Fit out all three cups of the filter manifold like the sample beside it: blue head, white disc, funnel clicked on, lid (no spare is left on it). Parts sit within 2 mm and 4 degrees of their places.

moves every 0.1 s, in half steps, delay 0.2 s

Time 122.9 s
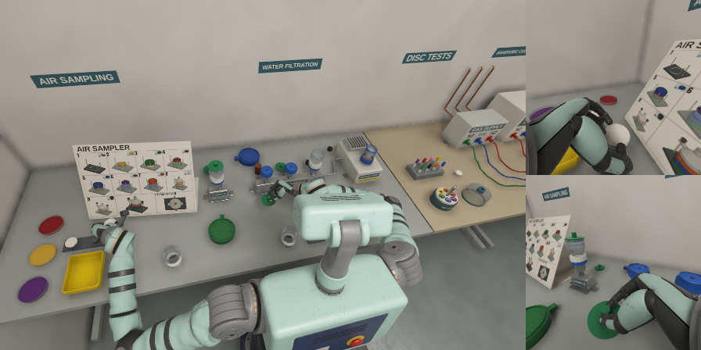C549 R524719420431570481474500596005t513526604i513547605m505538554e633707399 L383719384495567574600501506023t514485591i514437592m505463557e426721287

R576456536500524500500 L589448520500526500500
R571458531500522500500 L591450522500526500500m500500498
R555466525500518500500t501510497i502490496 L591454522500526498500
R539476518500512500500t501506498i501494498 L593456524500526498500
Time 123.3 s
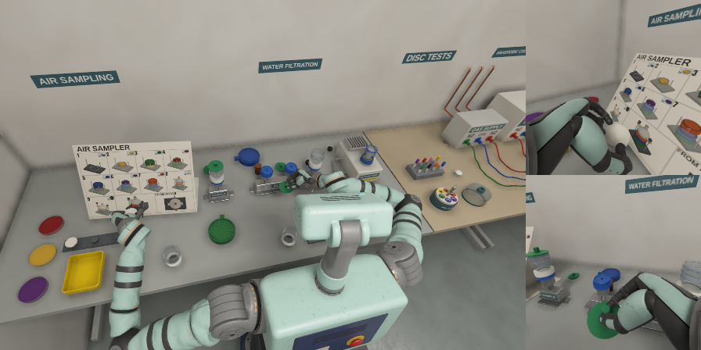C549 R541710428429570494492500600004t513526604i513547605m506538553e646698395 L403708389509568573599501487023t513485591i514437592m505463555e423716288

R522486509500506500500t501505499i501495499 L593458526500526500500
Rm500499501 L593458528500526498500
Ri501495498 L593460530502526498500
L593464532502526500500
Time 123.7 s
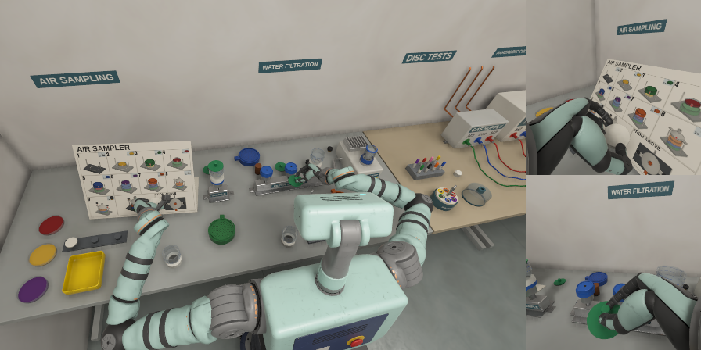C549 R546707431428570498498500600005t513526604i514548606m506538553e649695393 L424700395523568570595500469023t513485591i514437592m505463554e419709294

L592468534500526500500
L592470538500526498500e491466564
L594474543500526498500e498478576
L594478545500524498500e504488582
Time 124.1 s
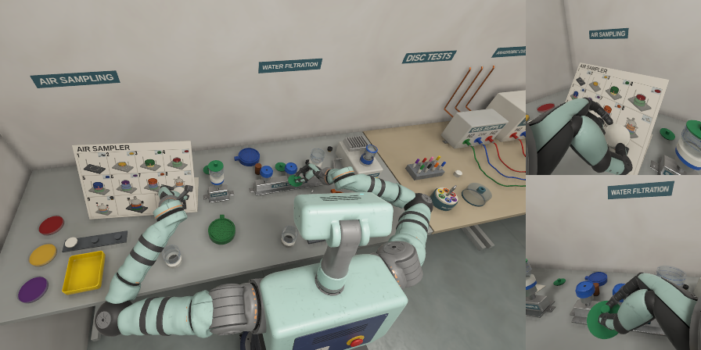C549 R546707431429570498498500600005t513526605i514548605m506537554e649695393 L444694403535568564587501451023t513485591i514437592m505463554e416700306

L592482546502524498500e514498589
L590486550502526498500e522508591
L589492554500526498500e532516594
L589496556500526500500e540520592
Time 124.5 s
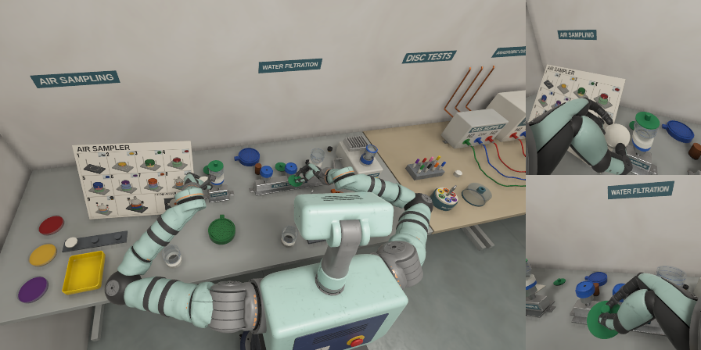C549 R546707431429570498498500600005t513526605i514548605m506537554e649695393 L465691413547568557577500436023t513485591i514437592m505463554e419698325

L587500558502526500500
L585506560502526498500
L583510564502524498500
L579514566502524500500
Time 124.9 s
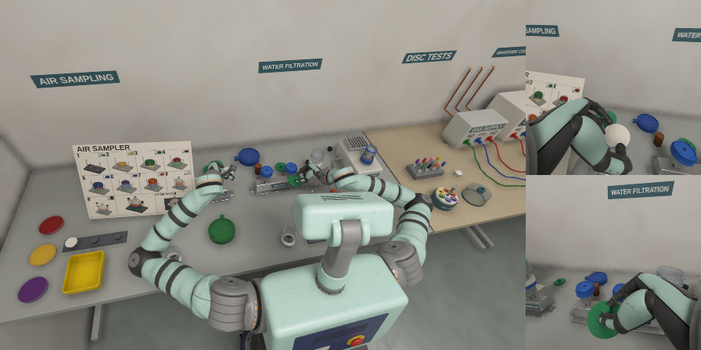C549 R546707431429570498498500600005t513526605i514548605m506537554e649695393 L484692426557568546563500423023t513485591i514437592m505463554e428702343

L573518562502524500500
L567518557500522498500
L560518553500518498500
L552518549502516500500
